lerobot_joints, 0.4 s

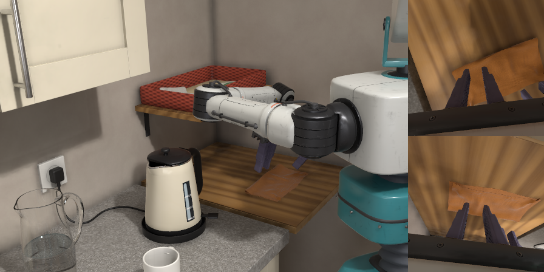R joints 35 11 -35 106 30 -91 6, 530 -17 68, 43 37 -82, -64 76 0, 31. L joints 91 25 -99 94 -106 83 93, 535 117 77, 26 11 -96, 39 -92 0, 27. Torso joints 407. Base. Camera -736 741 672, 90 -30 -33, -33 -94 -4
{"right_j1.pos": 34.8, "right_j2.pos": 11.0, "right_j3.pos": -35.1, "right_j4.pos": 106.0, "right_j5.pos": 30.2, "right_j6.pos": -91.4, "right_j7.pos": 5.7, "right_grip.pos": 24, "left_j1.pos": 91.5, "left_j2.pos": 25.3, "left_j3.pos": -98.5, "left_j4.pos": 93.7, "left_j5.pos": -106.0, "left_j6.pos": 82.9, "left_j7.pos": 93.5, "left_grip.pos": 21, "t1.pos": 407.2, "forward.pos": 0.0, "left.pos": 0.0, "turn_left.pos": 0.0}

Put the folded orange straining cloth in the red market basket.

{"right_j1.pos": 34.5, "right_j2.pos": 6.5, "right_j3.pos": -39.8, "right_j4.pos": 106.2, "right_j5.pos": 24.9, "right_j6.pos": -94.7, "right_j7.pos": 11.7, "right_grip.pos": 24, "left_j1.pos": 88.8, "left_j2.pos": 15.9, "left_j3.pos": -97.4, "left_j4.pos": 75.5, "left_j5.pos": -103.8, "left_j6.pos": 82.8, "left_j7.pos": 93.0, "left_grip.pos": 21, "t1.pos": 407.3, "forward.pos": 0.2, "left.pos": 0.1, "turn_left.pos": 0.0}
